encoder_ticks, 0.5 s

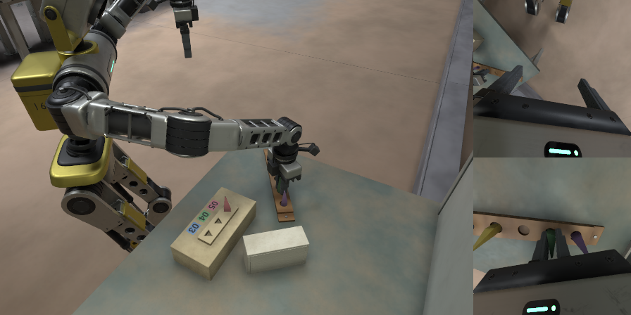R joints 94 36 -119 67 -76 67 14, 548 -276 31, 0 0 -100, 23 -97 0, 14. L joints 127 32 -90 108 -54 98 -101, 330 89 343, 0 0 -100, 0 100 0, 110. Torso joints 406. Base. Camera 306 -907 728, 13 75 -65, 98 -19 -2
3116,2456,697,2809,1185,2810,2211,14,3496,2413,1022,3280,1438,3165,897,110,406,0,0,2048

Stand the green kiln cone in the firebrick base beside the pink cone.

3150,2468,704,2830,1190,2843,2217,7,3496,2414,1022,3280,1438,3165,897,110,406,0,0,2048
